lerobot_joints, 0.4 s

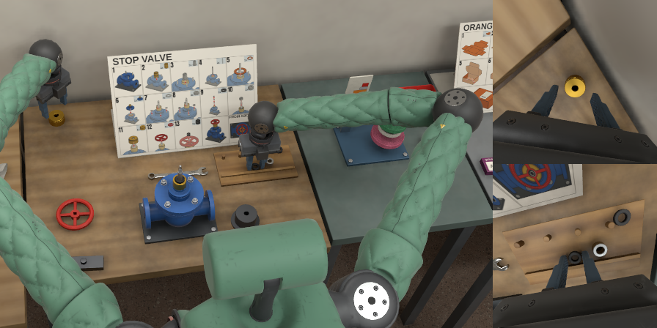R joints 110 48 -125 115 -86 66 66, 697 -238 803, 0 1 -100, -7 -100 -1, 28. L joints 99 31 -113 64 -76 77 -114, 1004 290 842, 1 0 -100, 59 -80 0, 62. Torso joints 552. Base. Camera -459 309 2437, 56 -25 -79, -29 -95 10
{"right_j1.pos": 110.5, "right_j2.pos": 48.2, "right_j3.pos": -125.5, "right_j4.pos": 115.2, "right_j5.pos": -86.0, "right_j6.pos": 65.9, "right_j7.pos": 65.8, "right_grip.pos": 25, "left_j1.pos": 98.8, "left_j2.pos": 31.3, "left_j3.pos": -112.8, "left_j4.pos": 63.5, "left_j5.pos": -75.5, "left_j6.pos": 76.6, "left_j7.pos": -114.4, "left_grip.pos": 56, "t1.pos": 552.1, "forward.pos": 0.0, "left.pos": 0.0, "turn_left.pos": 0.0}

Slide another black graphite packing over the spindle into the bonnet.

{"right_j1.pos": 110.9, "right_j2.pos": 48.4, "right_j3.pos": -125.1, "right_j4.pos": 115.2, "right_j5.pos": -85.4, "right_j6.pos": 66.5, "right_j7.pos": 65.6, "right_grip.pos": 12, "left_j1.pos": 98.8, "left_j2.pos": 31.4, "left_j3.pos": -112.8, "left_j4.pos": 63.5, "left_j5.pos": -75.5, "left_j6.pos": 76.6, "left_j7.pos": -114.4, "left_grip.pos": 56, "t1.pos": 552.2, "forward.pos": 0.1, "left.pos": 0.0, "turn_left.pos": 0.0}
